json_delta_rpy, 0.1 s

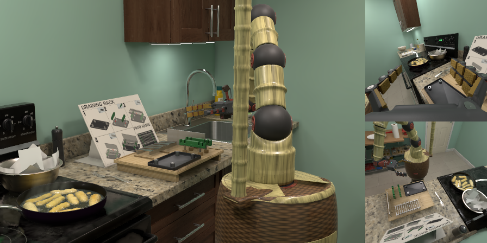R 474 -14 253, 10 99 -7, 99 -11 -13, 132. Base. Camera -992 1066 579, 81 -56 -20, -57 -82 0

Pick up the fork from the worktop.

{"arm": {"position": {"x": 0.0, "y": 0.6, "z": 0.0}}, "base": {"forward": -7.9, "left": 21.8, "turn_left": -0.2}}
